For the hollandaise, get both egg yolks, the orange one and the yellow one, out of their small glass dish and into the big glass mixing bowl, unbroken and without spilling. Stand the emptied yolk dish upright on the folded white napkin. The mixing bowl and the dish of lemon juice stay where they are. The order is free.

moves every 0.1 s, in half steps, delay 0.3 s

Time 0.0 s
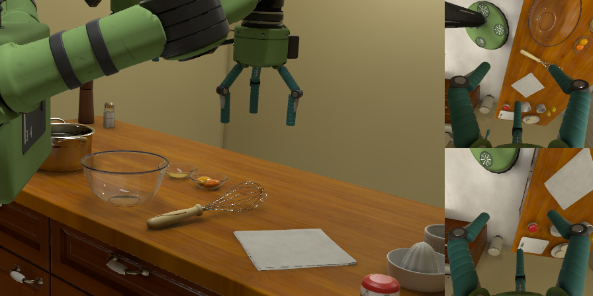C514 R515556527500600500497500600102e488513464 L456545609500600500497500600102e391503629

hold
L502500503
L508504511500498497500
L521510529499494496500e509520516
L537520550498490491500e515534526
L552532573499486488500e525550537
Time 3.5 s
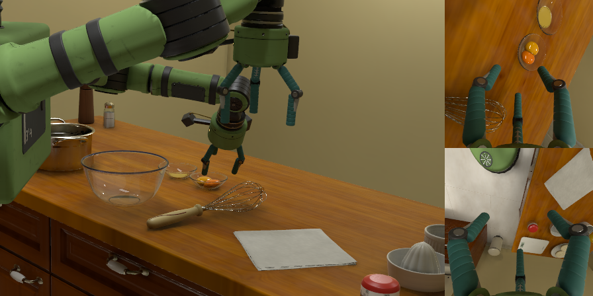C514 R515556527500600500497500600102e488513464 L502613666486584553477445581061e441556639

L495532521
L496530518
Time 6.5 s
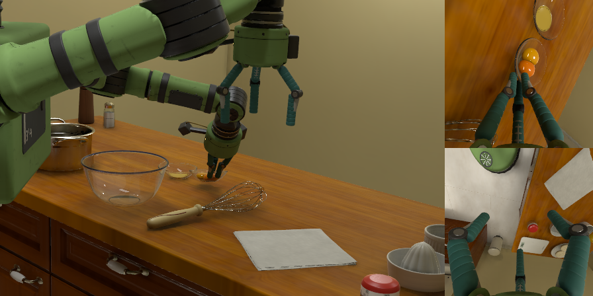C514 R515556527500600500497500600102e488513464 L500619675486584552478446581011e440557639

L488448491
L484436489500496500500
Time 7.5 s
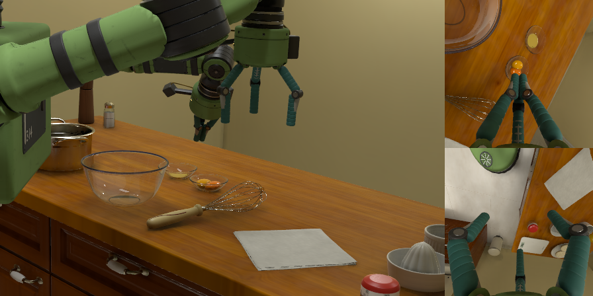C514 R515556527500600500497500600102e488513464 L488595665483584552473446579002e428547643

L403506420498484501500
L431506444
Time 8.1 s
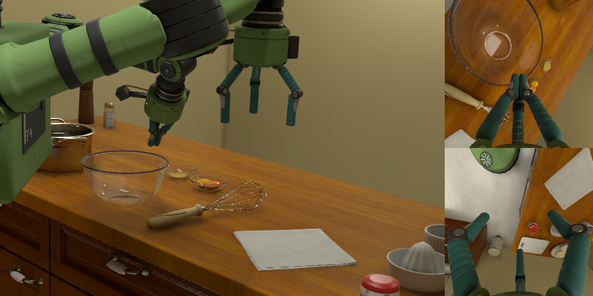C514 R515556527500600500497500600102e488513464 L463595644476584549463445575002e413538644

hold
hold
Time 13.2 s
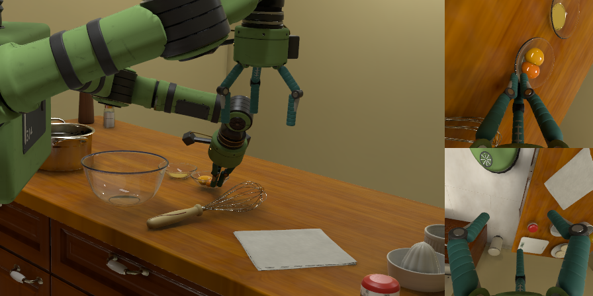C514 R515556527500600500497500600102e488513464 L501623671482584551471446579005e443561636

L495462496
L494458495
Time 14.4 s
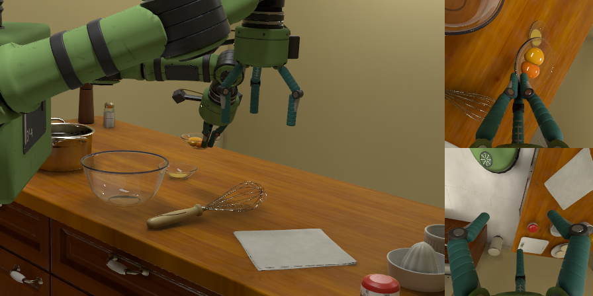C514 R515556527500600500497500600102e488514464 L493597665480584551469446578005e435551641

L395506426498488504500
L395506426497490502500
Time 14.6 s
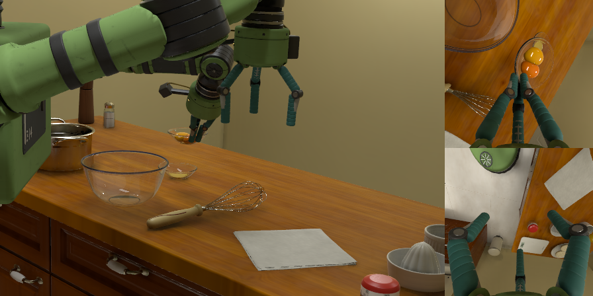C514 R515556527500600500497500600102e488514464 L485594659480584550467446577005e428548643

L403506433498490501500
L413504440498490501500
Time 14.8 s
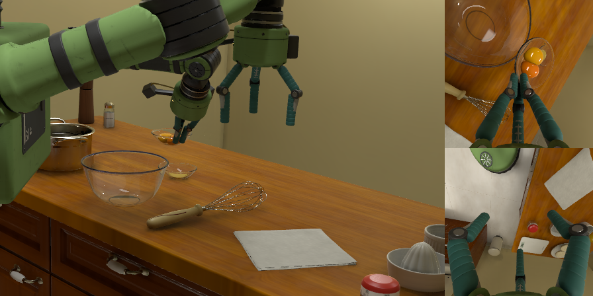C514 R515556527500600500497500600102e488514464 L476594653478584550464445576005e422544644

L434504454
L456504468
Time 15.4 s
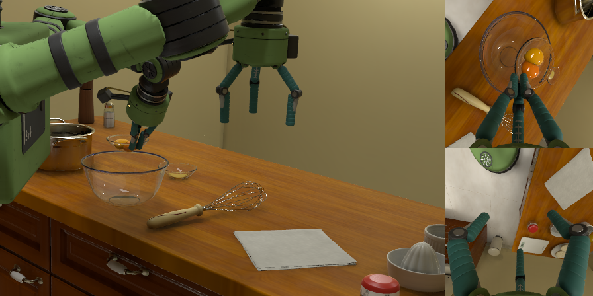C514 R515556527500600500497500600102e488514464 L455595638474584548460446574005e409535644

L499506498494500502500
L497514500488502504500
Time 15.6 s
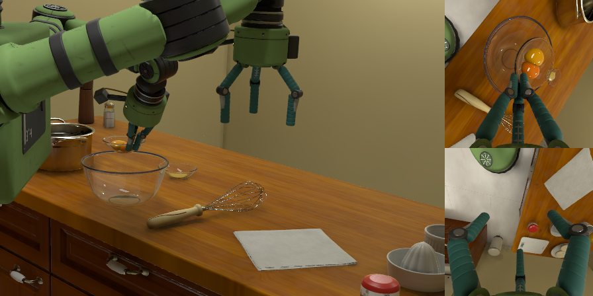C514 R515556527500600500497500600102e488514464 L454596637473584547459446573005e409534644

L496526501475502506500
L494536502466500508500
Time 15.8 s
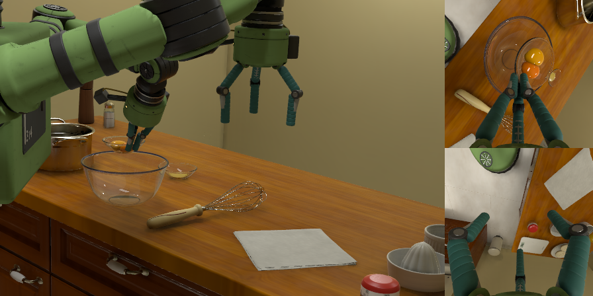C514 R515556527500600500497500600102e488514464 L454596637473584547459446573005e409534644

L495540504460500507500
L497538502459500508500e492500499
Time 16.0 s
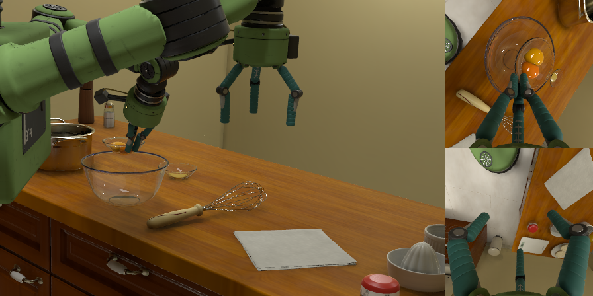C514 R515556527500600500497500600102e488514464 L453597637472585544459448575005e409534644

L498536501459500508500e496508501
L500532500460500510500
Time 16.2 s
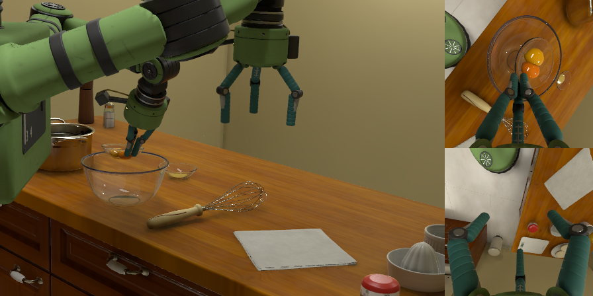C514 R515556527500600500497500600102e488514464 L453600637470589536461455580005e407533644

L501526502462500509500
L501520502462500509500
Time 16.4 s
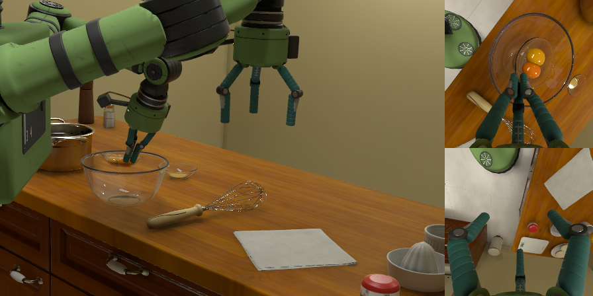C514 R515556527500600500497500600102e488514464 L453603637468592524462464585005e406533643

L500514503463500507500
L500510503466500508500
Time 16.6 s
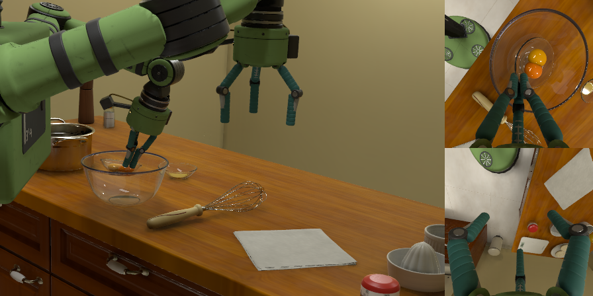C514 R515556527500600500497500600102e488513464 L452607638464593510463476590005e407534644

L501504504470500507500
L501500504473500507500
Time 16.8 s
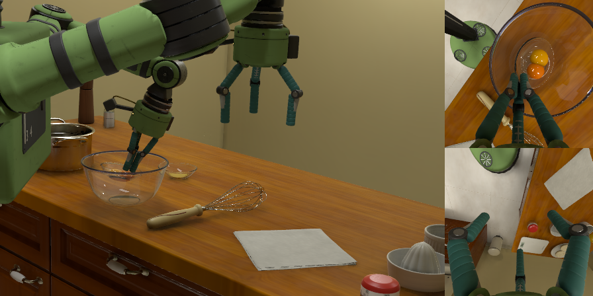C514 R515556527500600500497500600102e488513464 L453608638463593501463484592005e407535644

L501496504475500506500
L501494504475500506500
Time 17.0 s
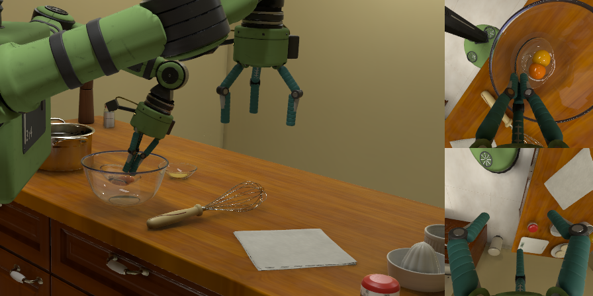C514 R515556527500600500497500600102e488513464 L453609638461592491463493593005e408536644

L502492506476500505500
L502492506476500505500
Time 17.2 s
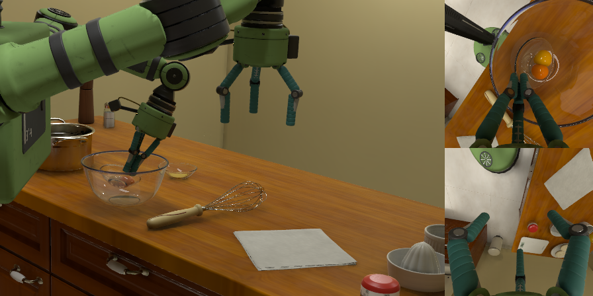C514 R515556527500600500497500600102e488513464 L453609638459590483463501593005e410537644

L503492508476502505500
L502490509478502507500
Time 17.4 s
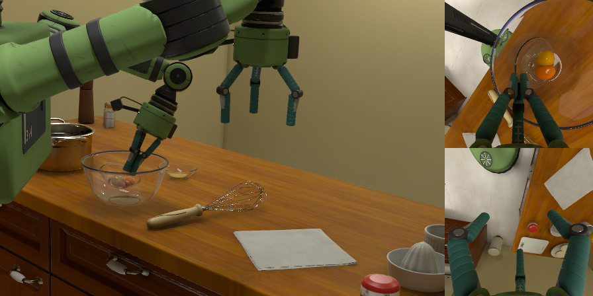C514 R515556527500600500497500600102e488513464 L453609639457587476463507593005e411538644

L502490509479500505500
L502492506484500505500
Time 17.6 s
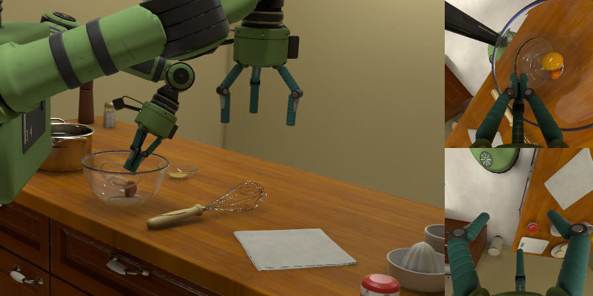C514 R515556527500600500497500600102e488513464 L453608639456585470463514592005e412539644

L502494503490500503500
L500498500
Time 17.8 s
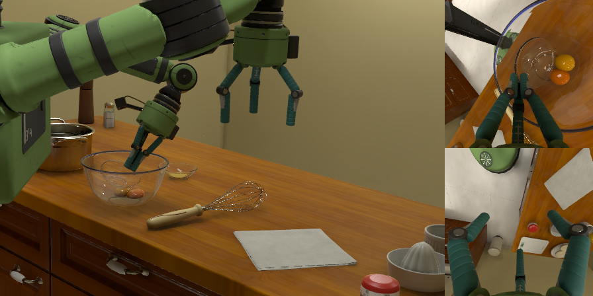C514 R515556527500600500497500600102e488513464 L453608640454581464463520591005e414540644

hold
hold
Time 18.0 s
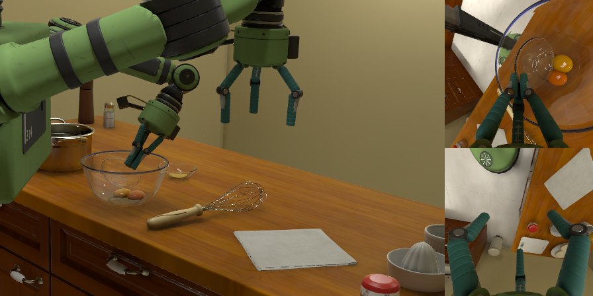C514 R515556527500600500497500600102e488513464 L453607641453578458463525589005e416542644

hold
hold
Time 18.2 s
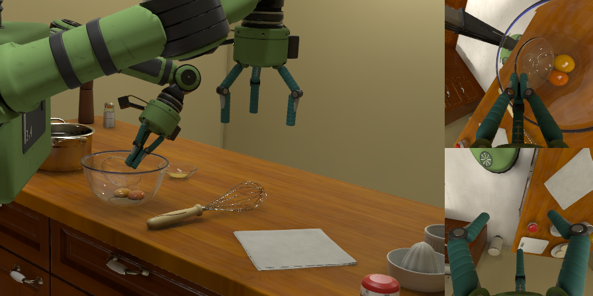C514 R515556527500600500497500600102e488513464 L453607641453577458463526589005e417542644

L499494498504500499500
L499488496513500498500
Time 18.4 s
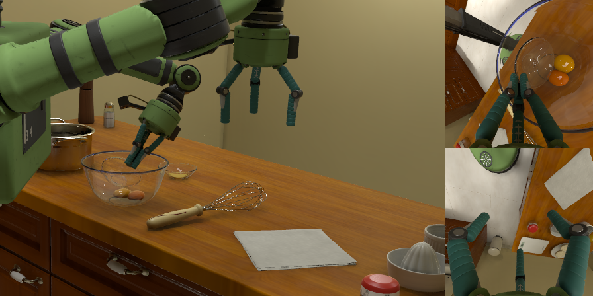C514 R515556527500600500497500600102e488513464 L453607641453577458463526589005e417542644

L498478491530500493500
L498470487544500489500
L498462484556500485500
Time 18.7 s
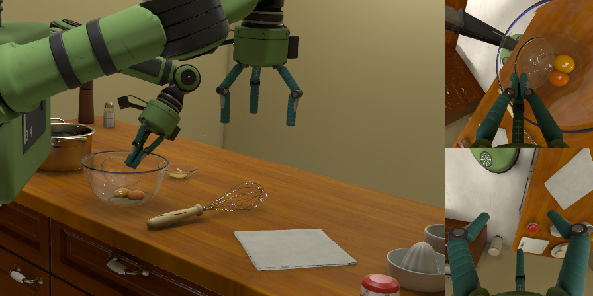C514 R515556527500600500497500600102e488513464 L453607641453578458463526589005e416542644

L502460486560502483500
L513464490561508482500
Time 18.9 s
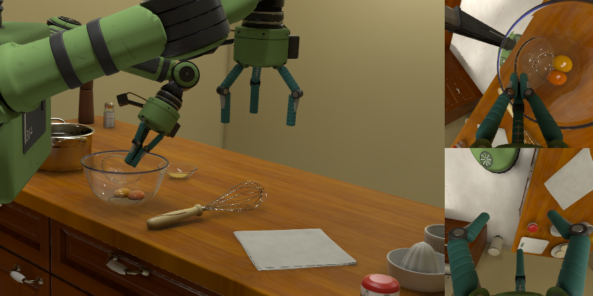C514 R515556527500600500497500600102e488513464 L453605640454581464463520591005e414540644

L523470498560514480500
L534478505560520480500
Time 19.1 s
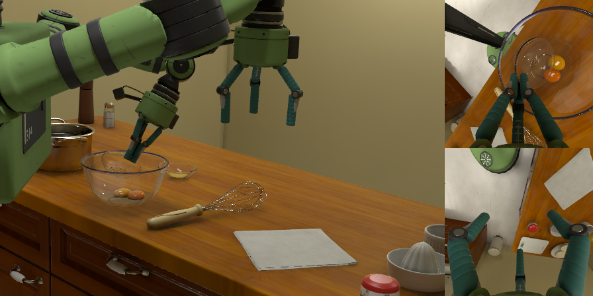C514 R515556527500600500497500600102e488513464 L453602639457588478464506593005e410536644

L543482508559526479500
L558488501553532478500
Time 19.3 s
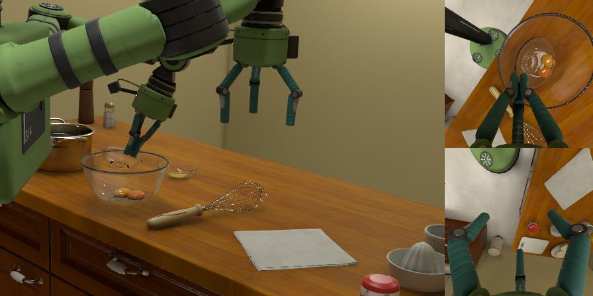C514 R515556527500600500497500600102e488513464 L454598638463593501466486593005e406533643

L574490490549540479500
L596500471536550481500
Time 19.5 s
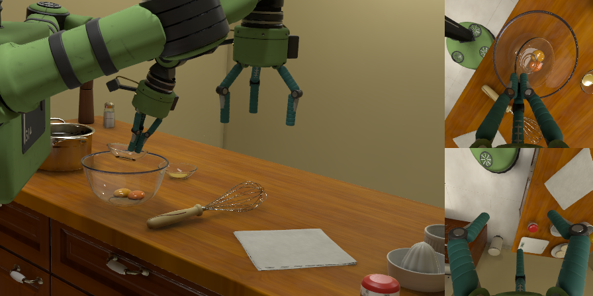C514 R515556527500600500497500600102e488513464 L457596638470593520471471591005e408534644

L615506454525558487500
L629514442511564492500
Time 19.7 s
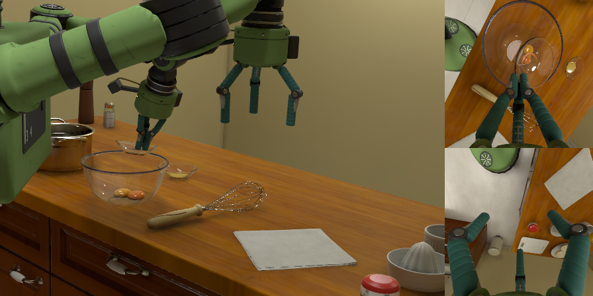C514 R515556527500600500497500600102e488513464 L461595639476591534476461589005e409535644

L633518431505568496500e598568482
L629520422502568499500e592558476
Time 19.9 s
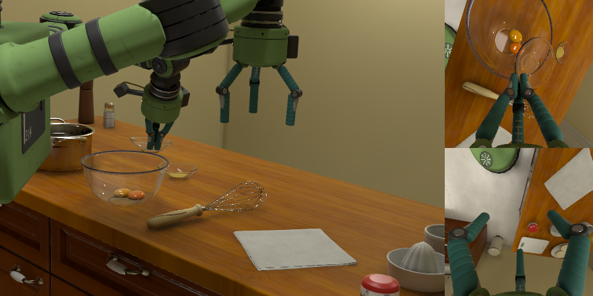C514 R515556527500600500497500600102e488513464 L468595637487587548485451586005e415539644

L621518415502570499500
L612518407499570498500
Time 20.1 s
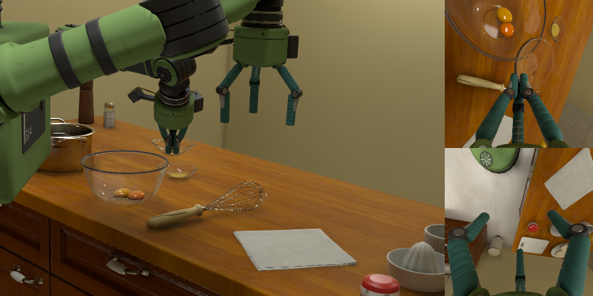C514 R515556527500600500497500600102e488513464 L479596632499585553500447585005e424546644

L605520400499570498500
L596520394499570498500
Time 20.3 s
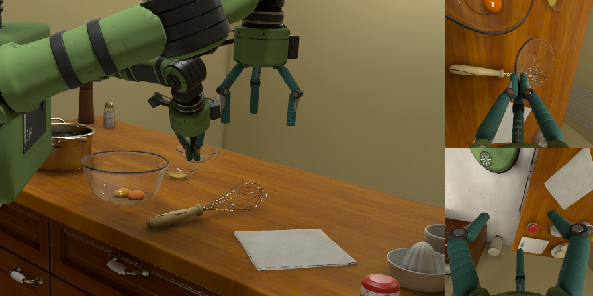C514 R515556527500600500497500600102e488513464 L491597626510584553517446583005e432551642

L591520390499570498500
L585520387499570498500
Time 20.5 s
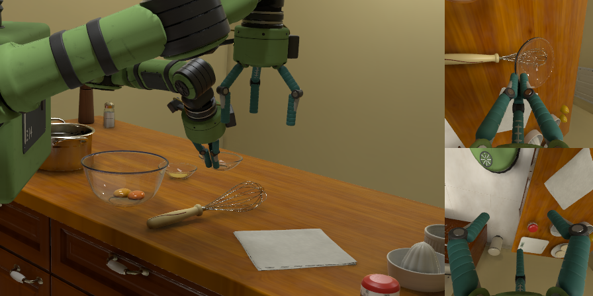C514 R515556527500600500497500600102e488513464 L503599616524584548538446575005e443557638

L579526389500568500500
L568544404500558500500
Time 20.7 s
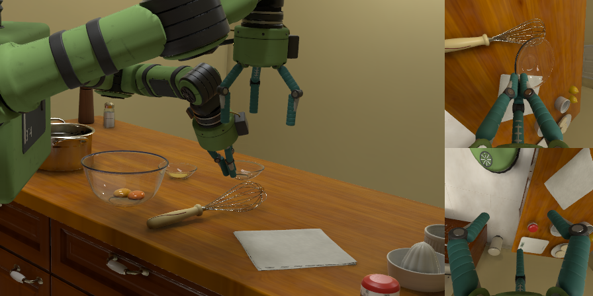C514 R515556527500600500497500600102e488513464 L510601609531584544549446569005e446559636

L552564426499544498500
L531580457499526498500e510528483
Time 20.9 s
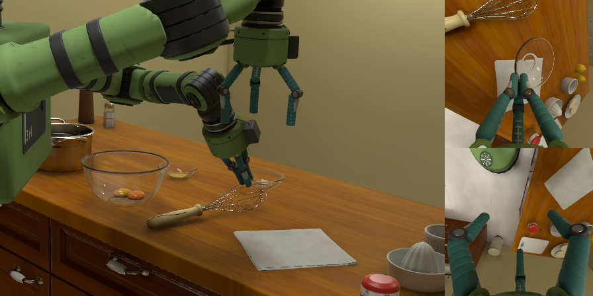C514 R515556527500600500497500600102e488513464 L518602599540584536562446557005e451561633

L513586480499514498500e497524492
L502576496
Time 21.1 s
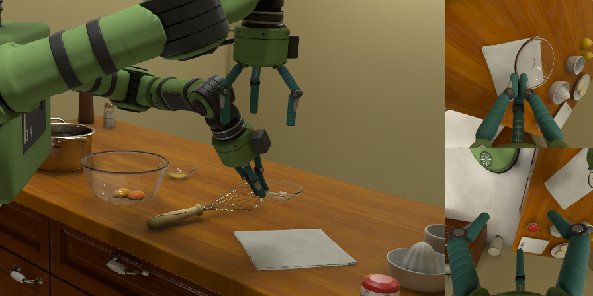C514 R515556527500600500497500600102e488513464 L526607588547584526574446541005e457566628

L498562501
L496542501
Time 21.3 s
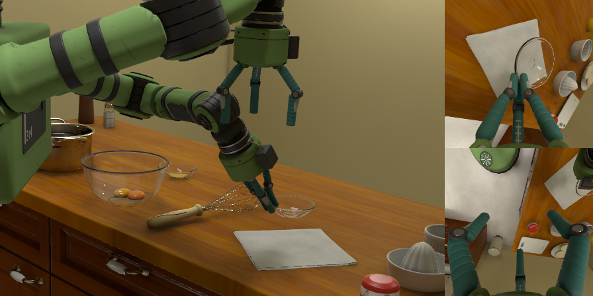C514 R515556527500600500497500600102e488513464 L528612585549584523576446537005e457567627

L498526501
L500514500
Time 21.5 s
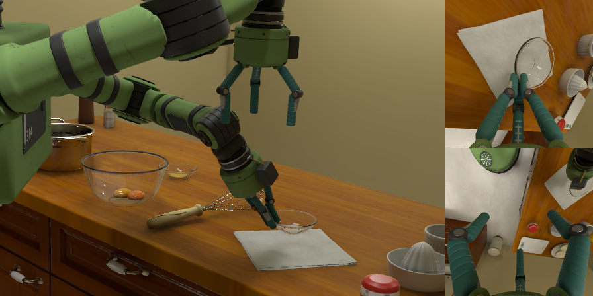C514 R515556527500600500497500600102e488513464 L528620584550584522577446535005e456570626

hold
hold
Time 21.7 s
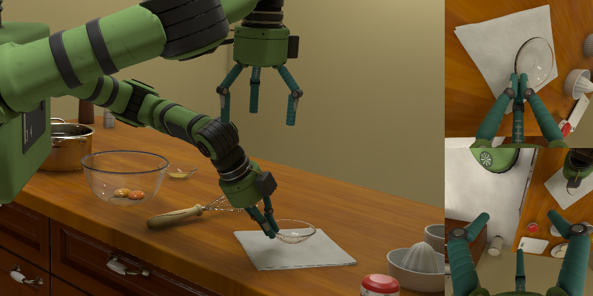C514 R515556527500600500497500600102e488513464 L528623584550584522577446535005e456570626

hold
L498500501501500502524
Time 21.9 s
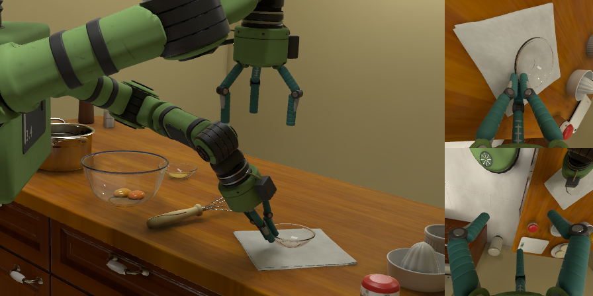C514 R515556527500600500497500600102e488513464 L528625584550584522576446535005e456571626

hold
hold
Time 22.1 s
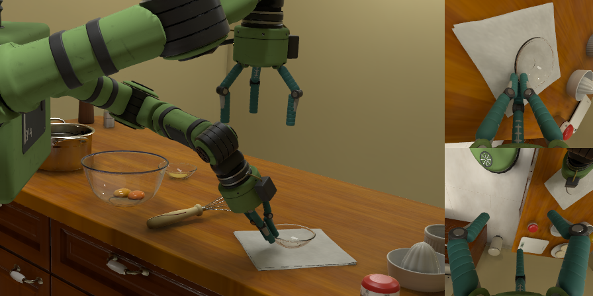C514 R515556527500600500497500600102e488513464 L528625584550584522576446535005e456571626

hold
hold
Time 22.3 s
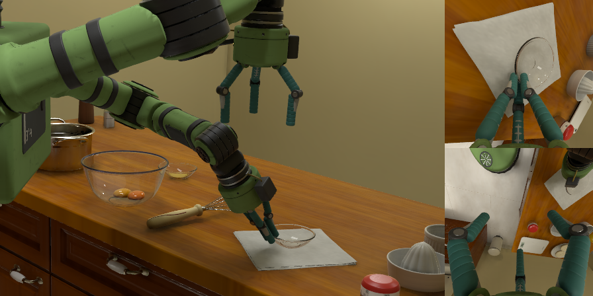C514 R515556527500600500497500600102e488513464 L528625584549584522577446535022e456571626

hold
L499498498
